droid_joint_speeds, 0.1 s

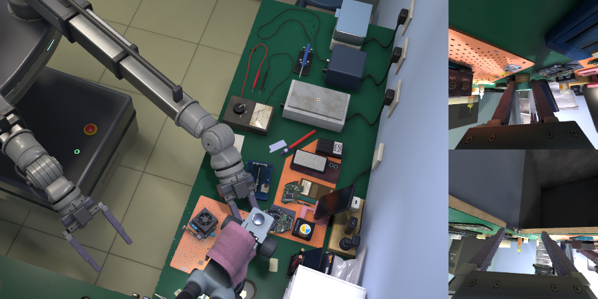R joints 24 6 6 1 -35 -1, 604 -418 25, 75 -33 -57, 40 92 0, 80. L joints -22 165 188 26 -39 -32, 892 -251 27, 61 -56 -56, 67 74 0, 34. Torso joints 321. Camera 936 -665 1157, -15 46 -87, 93 36 3

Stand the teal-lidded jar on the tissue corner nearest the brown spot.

[0.00, -0.001, -0.001, 0.00, 0.00, 0.00, 0.00, 0.00, -0.031, -0.031, 0.16, 0.30, -0.10, 0.69, 0.000]
